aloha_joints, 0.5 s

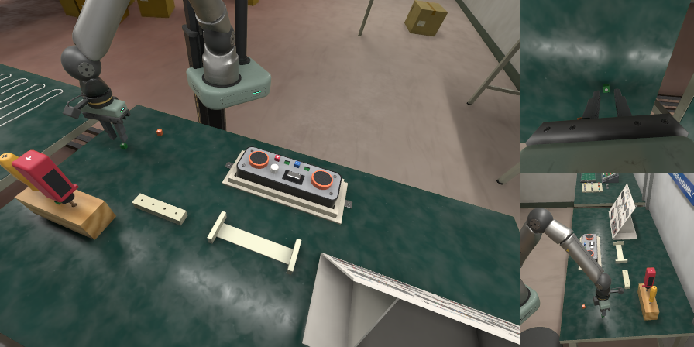R joints 47 32 -23 109 18 42 -39, 238 -444 42, 0 0 -100, -67 -75 0, 26. Torso joints 440. Base. Camera 933 -393 550, -53 38 -76, 52 85 6
[0.828, 0.555, -0.407, 1.909, 0.316, 0.738, -0.686, 0.23, 0.440, 0.000, 0.000, 0.000]

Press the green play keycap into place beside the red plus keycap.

[0.840, 0.574, -0.388, 1.921, 0.324, 0.705, -0.717, 0.30, 0.440, 0.000, 0.000, 0.000]
